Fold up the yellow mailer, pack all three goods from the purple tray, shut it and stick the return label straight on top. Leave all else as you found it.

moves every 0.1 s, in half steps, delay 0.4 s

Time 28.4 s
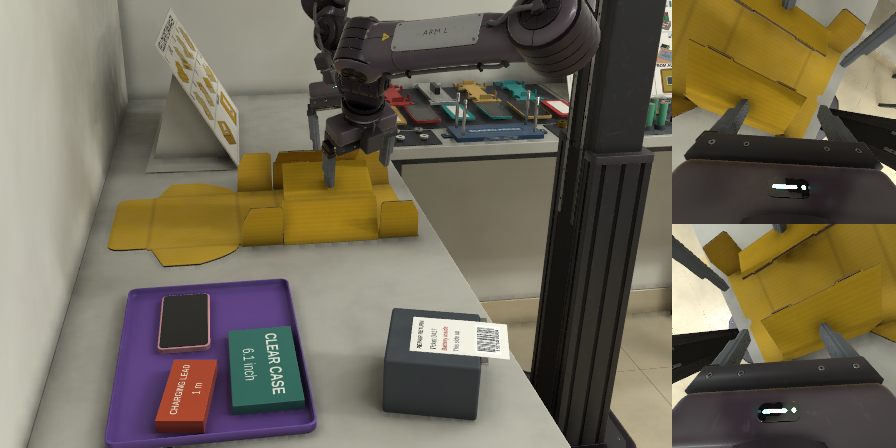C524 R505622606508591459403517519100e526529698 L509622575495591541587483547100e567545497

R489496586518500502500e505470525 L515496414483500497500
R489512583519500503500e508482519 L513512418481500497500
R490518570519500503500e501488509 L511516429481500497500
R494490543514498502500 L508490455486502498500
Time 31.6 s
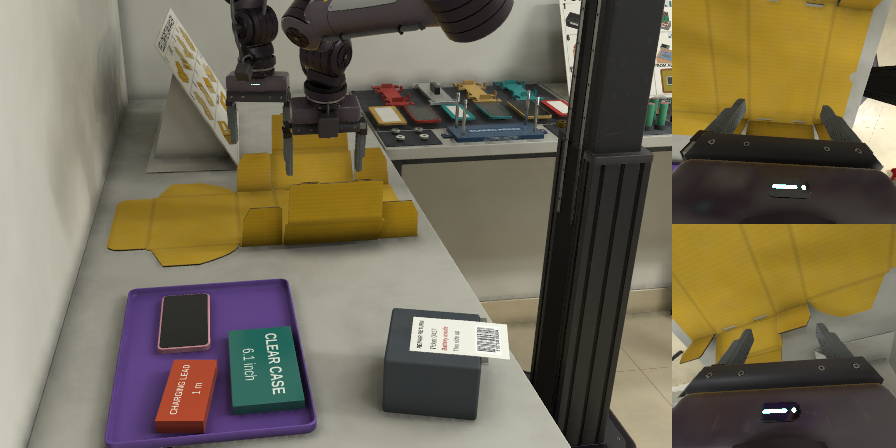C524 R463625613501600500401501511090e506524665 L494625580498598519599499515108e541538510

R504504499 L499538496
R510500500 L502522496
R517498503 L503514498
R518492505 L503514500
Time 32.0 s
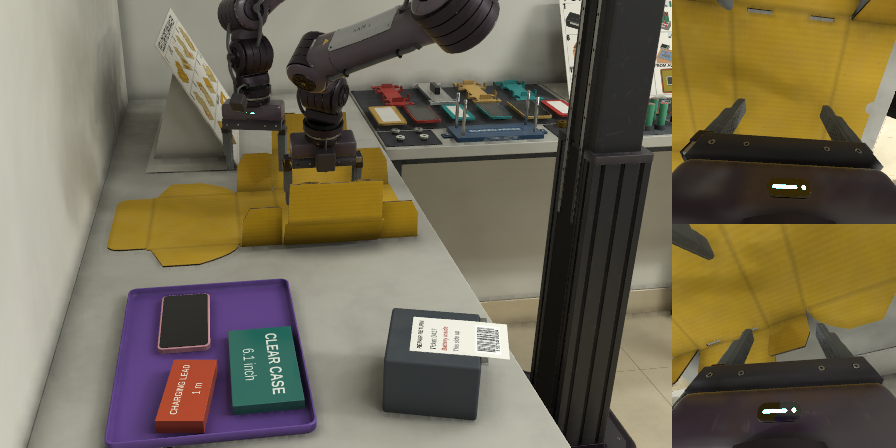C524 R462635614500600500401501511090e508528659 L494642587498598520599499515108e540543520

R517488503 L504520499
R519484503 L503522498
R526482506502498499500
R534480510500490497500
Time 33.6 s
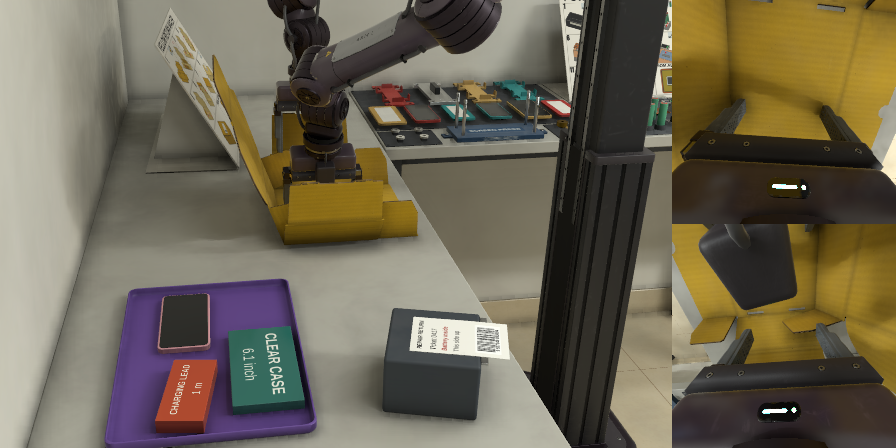C524 R488627619498600500401498485090e512526682 L494645587497598520599500515108e540544522

R503512505
R486500507501498494500
R466488507
R445484502
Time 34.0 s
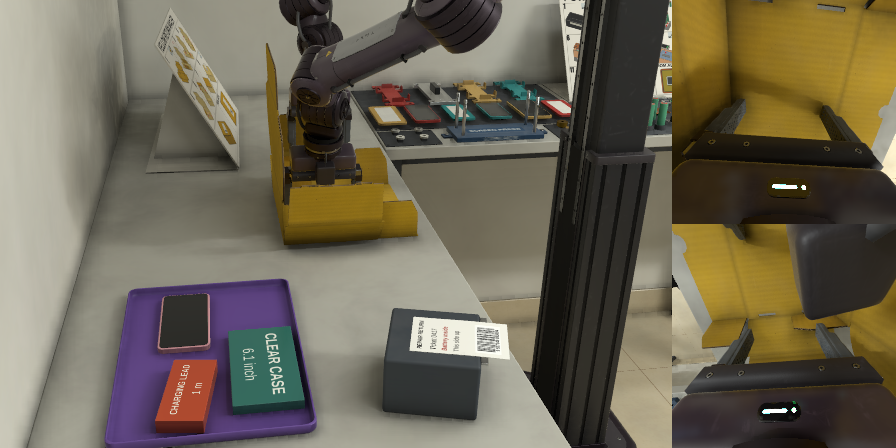C524 R492629619498600500401498485090e514527683 L494645587497598520599500515108e540544523

R438488495
R435496491
R442498490
R477482492
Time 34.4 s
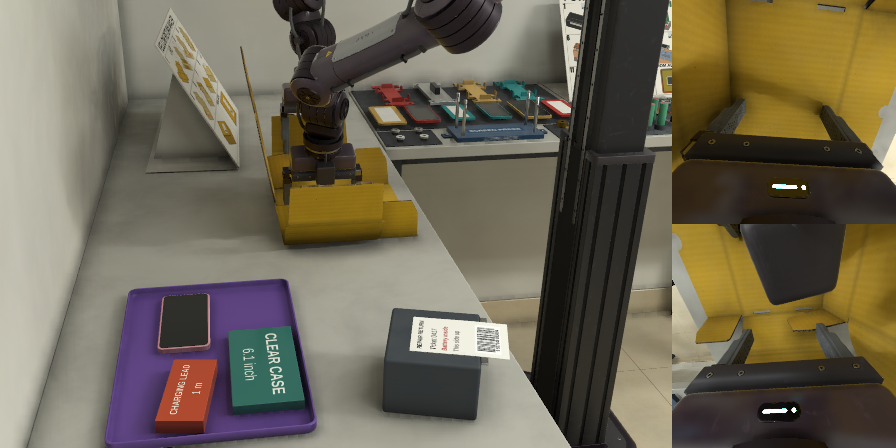C524 R485626619499600500401499485090e512525681 L494645587497598520599500515108e540544522

R517466496500498503500e496482515
R557466502500492507500
R585472507500486510500
R599484509499480513500
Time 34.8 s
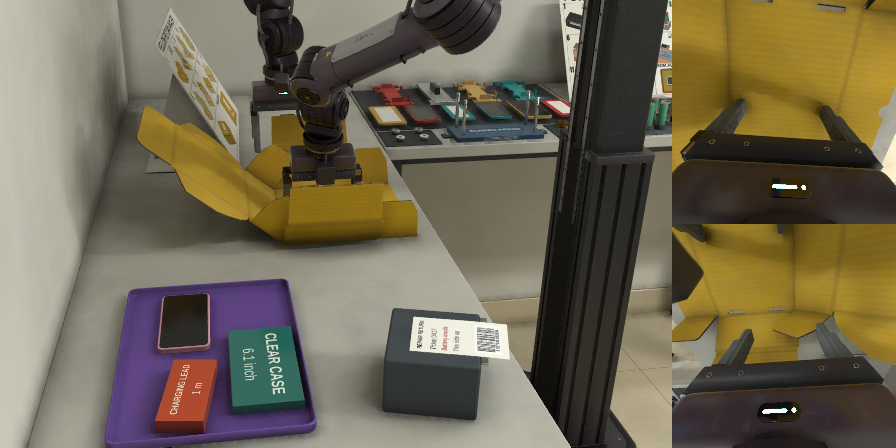C524 R475624617501600500401501485090e509524675 L494645587497598520599500515108e540544522

R606498512500476514500
R609508510500476514500
R605514510499480513500
R585528509499488508500e523514518
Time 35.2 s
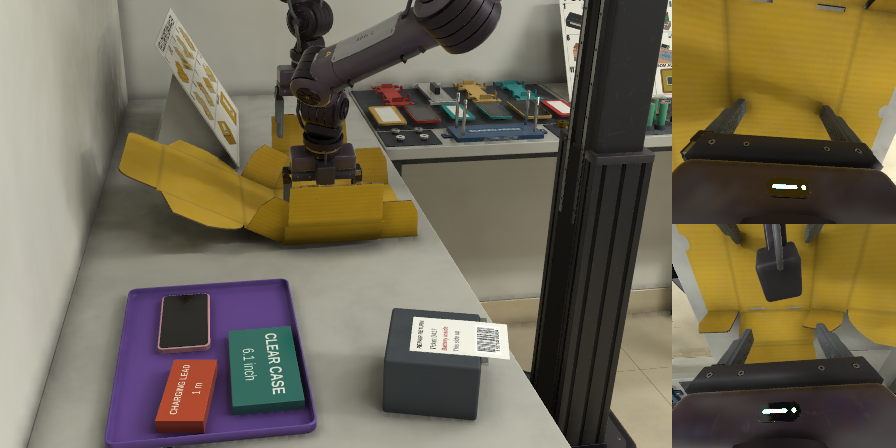C524 R491618618493600499404493474090e512522686 L494645587497598520599500515108e540544522

R560544509500494503500e515516507
R528556505e509518496
R506558501
R499546498
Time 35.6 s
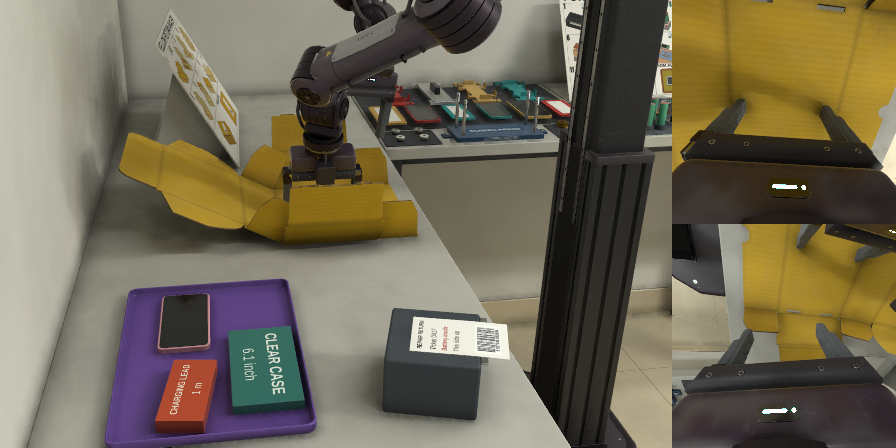C524 R514622621483599498409483461090e519525693 L494645587497598520599500515108e540544522

R500532500
R500516500
hold
hold
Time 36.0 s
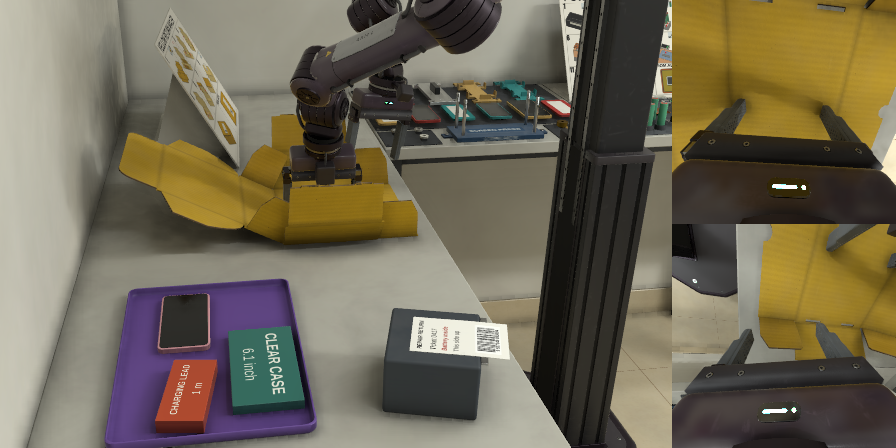C524 R517633621483599498410484460090e520529691 L494645587497598520599500515108e540544522

hold
hold
R497500500
R496500501
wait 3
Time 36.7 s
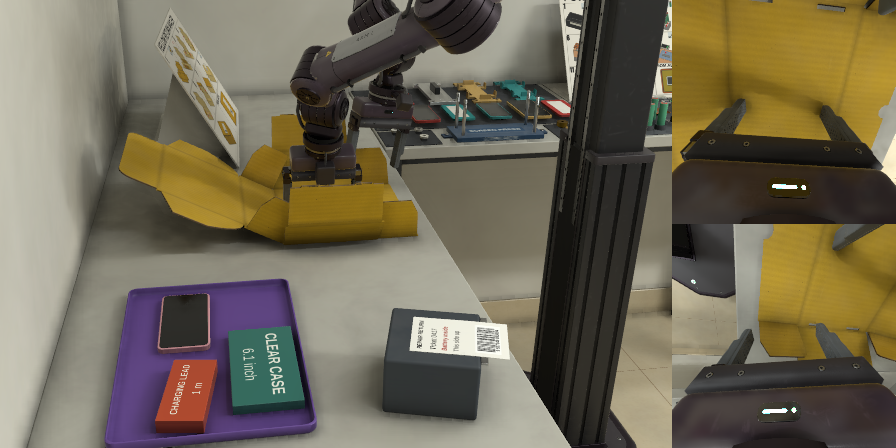C524 R517635621483599497410484460090e520529691 L494645587497598520599500515108e540544522

R493502500
R487500499
R486494498500500503500
R487488499499500506500
R484482499499500506500
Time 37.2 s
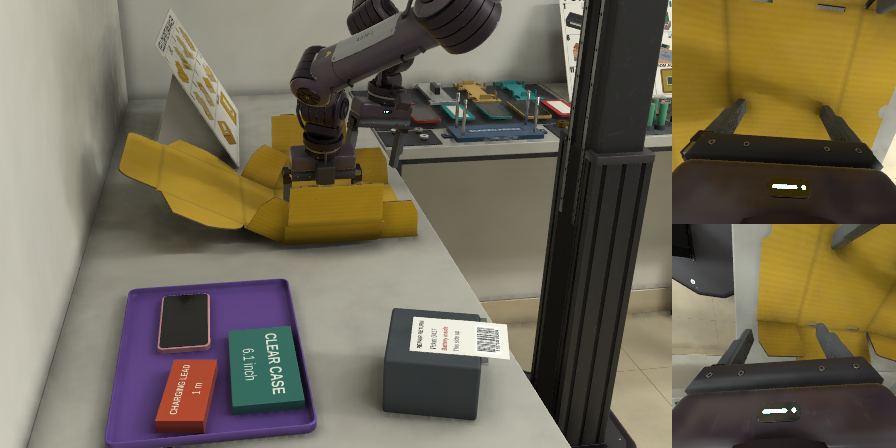C524 R517636621483599497410484460090e520529691 L494645587497598520599500515108e540544522

R476476497499502508500
R469472497496510512500
R462470502495518513500
R456472504492520513500 L506522498
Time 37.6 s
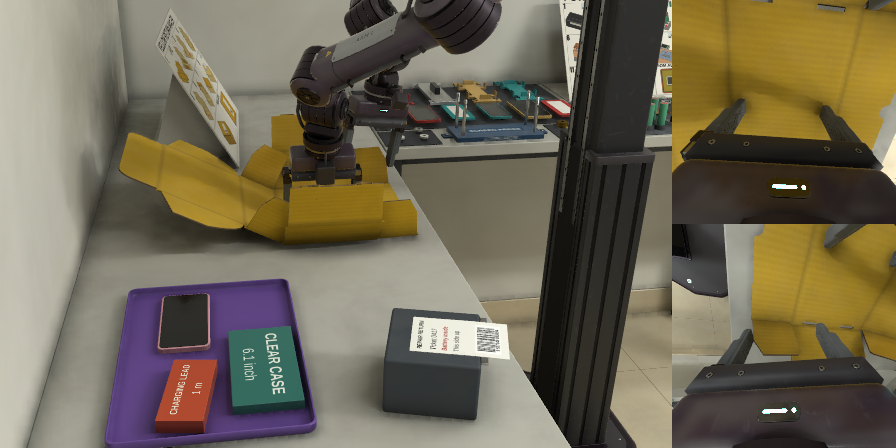C524 R514634621481598497410481460091e520528692 L494645587497598520599500515108e540544522

R452476501490520514500
R450480501491522516500e500488510
R446488499491522516500e496490505
R447498493494514512500
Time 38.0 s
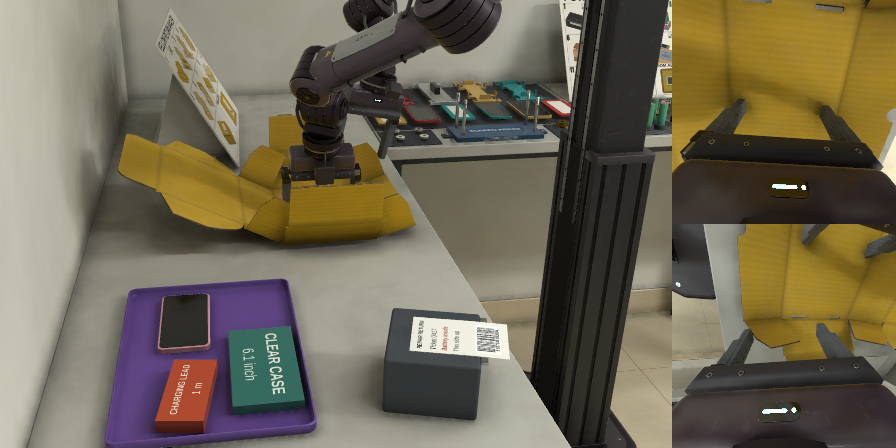C524 R508627621473596496408473470091e521526695 L493645587497598521599500516108e540544523

R450508491
R457514491499502506500
R464518494
R474520494
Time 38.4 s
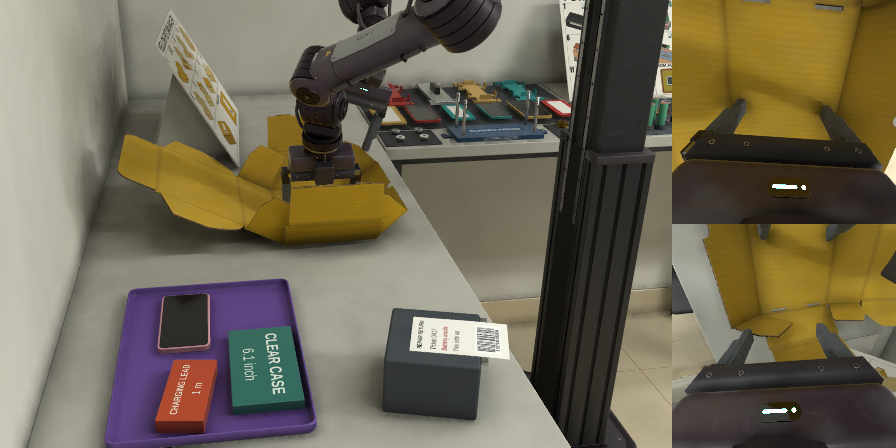C524 R500623621466594495408465484090e521524696 L493645587497598521599500516108e540544523

R483522497 L508518497
R492520499498502504500 L508500497
L508474497
L505434497e493480469
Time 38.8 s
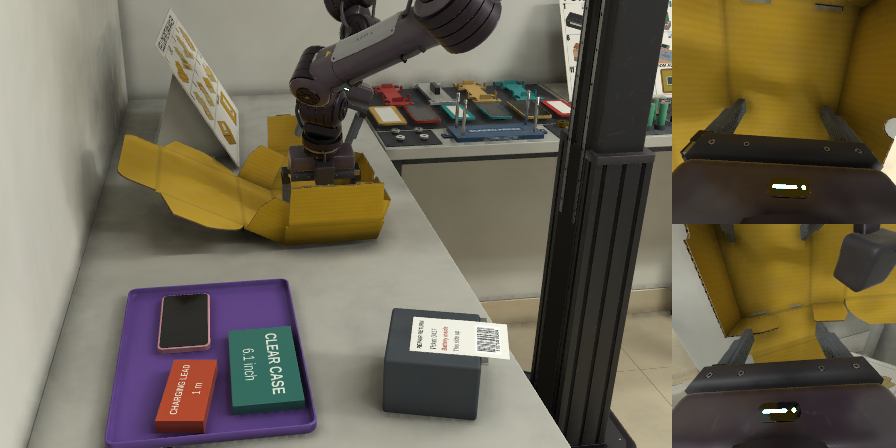C524 R491623619465593495408464485089e519524693 L493645587497598521599500516108e540544523

L502404489498500501500
L500410461494500499500
L495428433489500498500
L487444411485500496500
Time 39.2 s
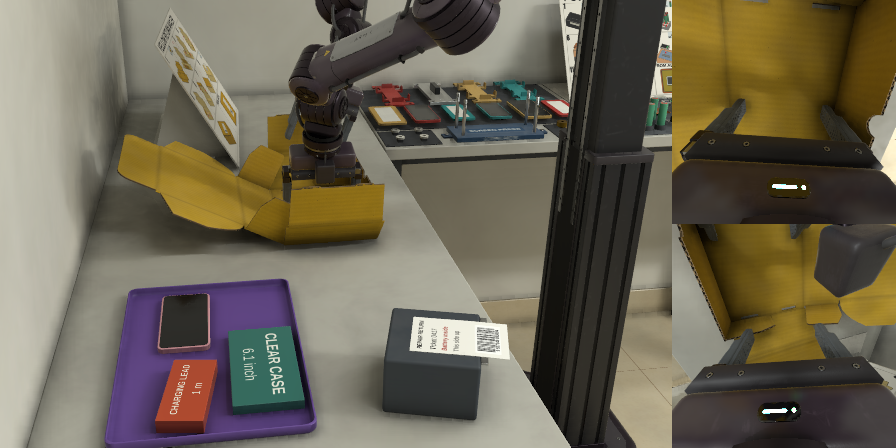C524 R488624619464593494408464486088e519525693 L494641587497598520599500515108e540542518

L480458404484502494500
L463482411484502491500
L449508423486500488500
L452522445489500488500
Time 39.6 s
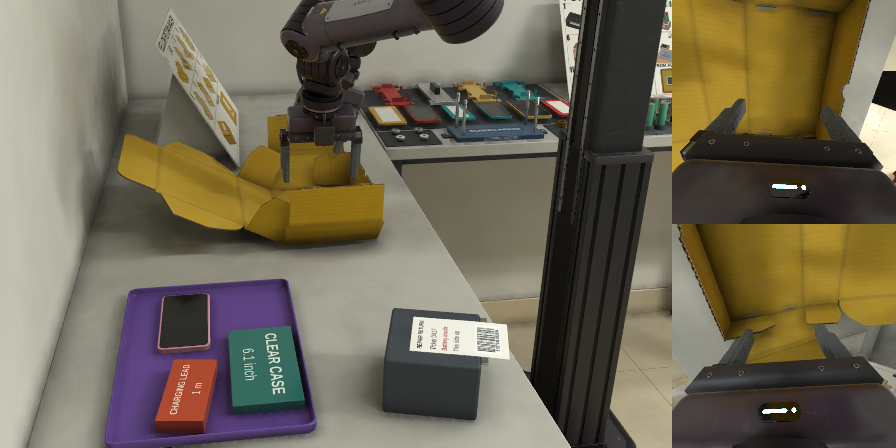C524 R488624619464593494408463486088e519524693 L493623577497599515599500515108e539535509

L468528464492500489500
L493522483
L512512496
L524504500498500501500
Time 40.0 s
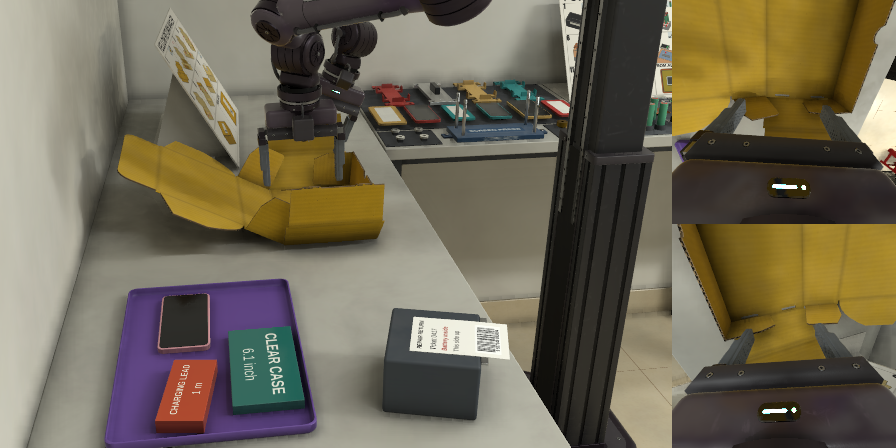C524 R488624619464593495408463486088e519524693 L484621558505600504599495515108e533530511

L528498502
L532494504
L539496507
L541500510
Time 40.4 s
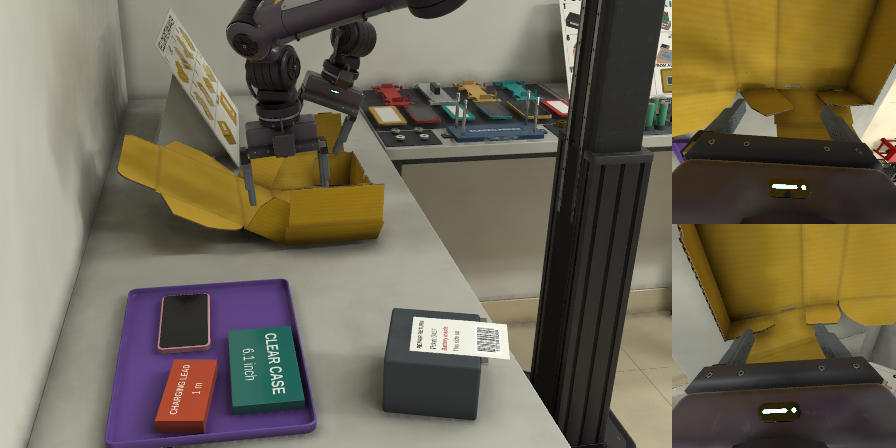C524 R488624619464593494408463486088e519524693 L483626555509600501598491515108e533531513

L544506511
L544510511
L546516510
L544522511
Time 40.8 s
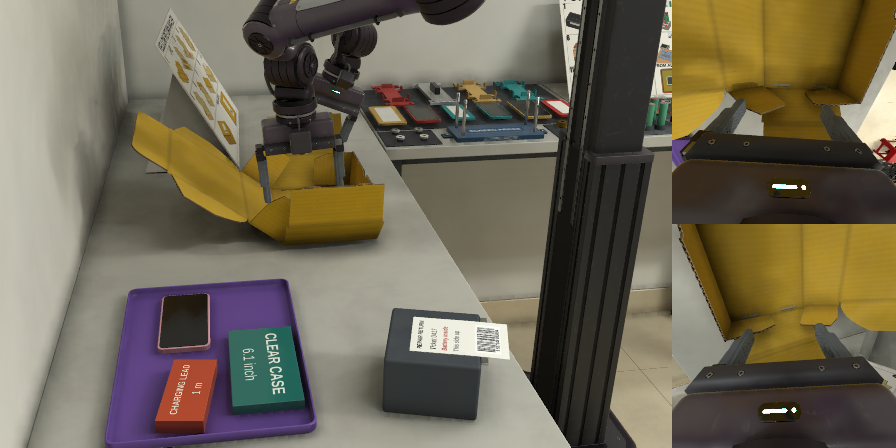C524 R488624619464593494408463486088e519524693 L489624556508600501599492515109e537532508

L540526509
L532524507
R507516500500500497500 L522522504
R504524499502500486500 L513516501
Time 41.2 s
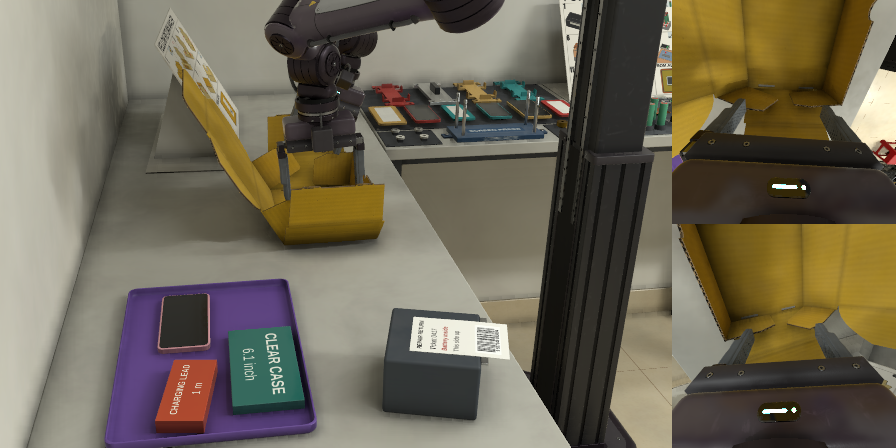C524 R488624619464593494408463486088e519524693 L499625559506600501599494515108e541534506

R503530500503500473500
R503534500506500467500 L502512499
R506534501506500467500
R509532503505500469500
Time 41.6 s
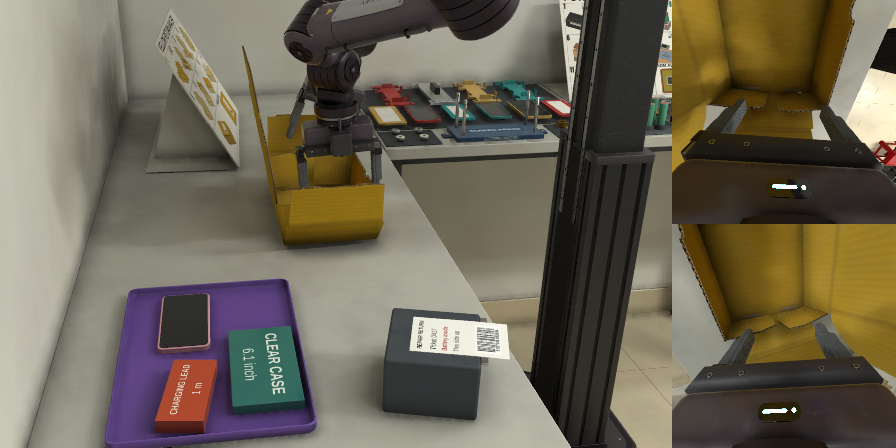C524 R489624619466594495407466486088e518525692 L503627560506600501599494516107e543536505

R511528505504500475500 L502508499
R509524506502500486500 L502498499e491492501
L502482499e482480495
L500454500e475464488
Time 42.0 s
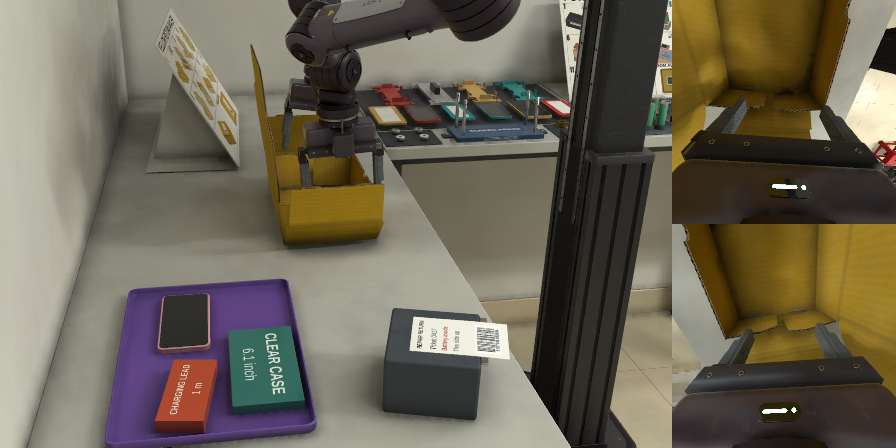C524 R488627618491600498402491485089e514527683 L503627560506600501599494515107e543536505

L500438500e474454484
L501456502e482468491
hold
hold
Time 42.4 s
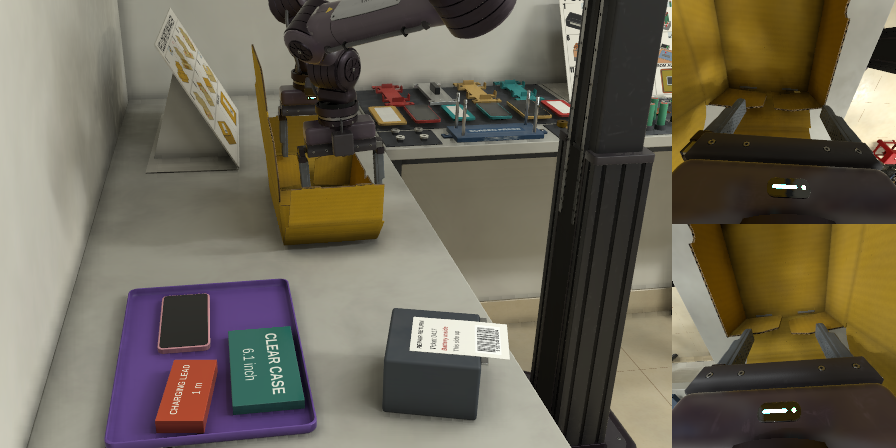C524 R488628618500600500401500484089e513527681 L504624560508600501599492515108e540532503

hold
hold
hold
hold
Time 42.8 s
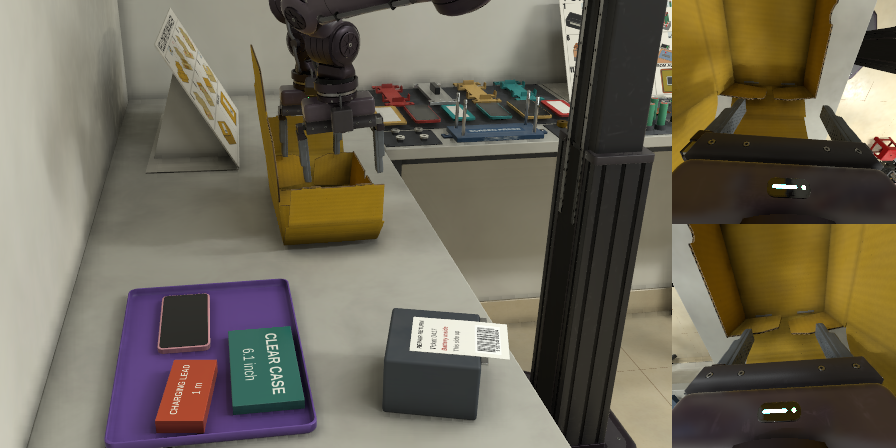C524 R488628618500600500401500484089e513527681 L504617560509600501598491515108e538528502

L504498502
hold
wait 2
R508520504502500499493 L489490495505484511460e509482474
L482478488510464525460e529474448
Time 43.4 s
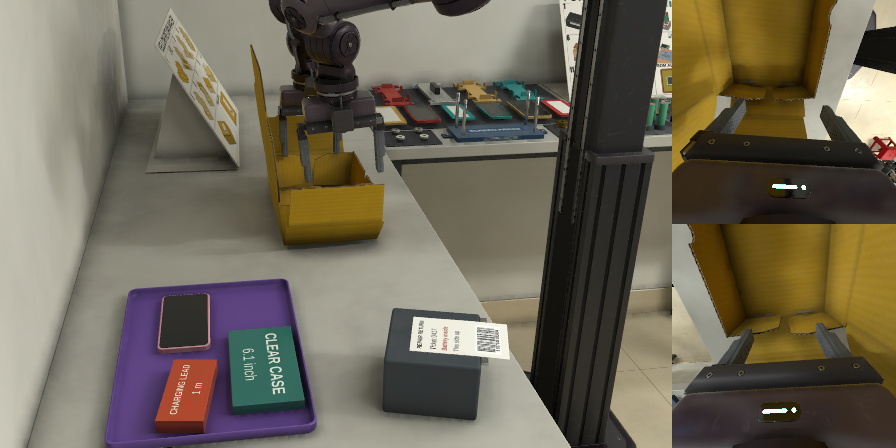C524 R488628618500600500401500484089e513527681 L504617560509600501598491515108e538528502

L477468477517444535460e563484427
L472464463525428539500e597492418
R509516506 L478468437531420534460
L488476416538418527460
L492484408542420522468
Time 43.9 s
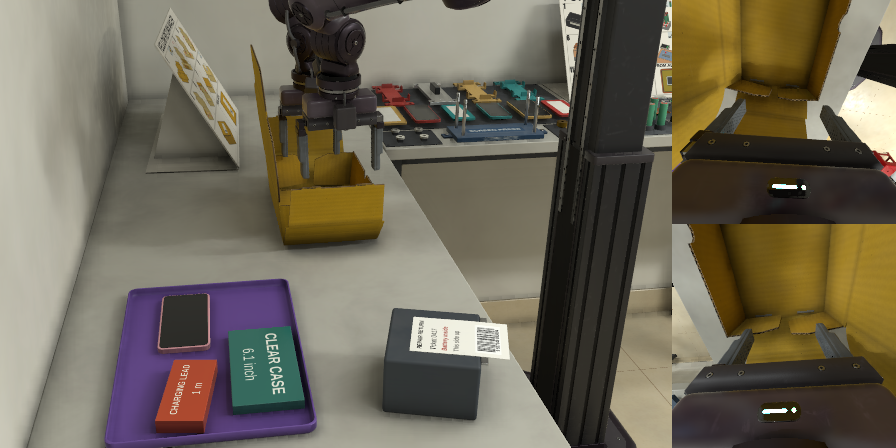C524 R488628618500600500401500485087e513527681 L501614559495600507594502533108e545524492

L492492411545420520500
L493508427549420515500
L494524446551424511500
L492546464547434508500
